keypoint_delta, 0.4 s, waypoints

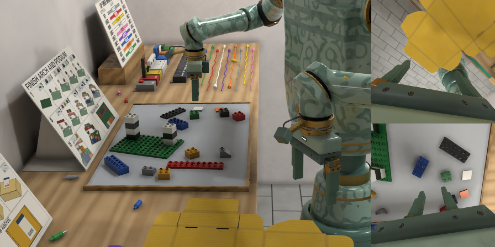R -3 627 1799, -3 100 -1, 4 1 100, 41. L 224 567 1040, 0 100 0, -35 0 93, 110. Base. Camera 736, -2 37 93, 100 6 0

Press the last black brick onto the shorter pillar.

R591540553512502504493500503 L500501500 B500500500
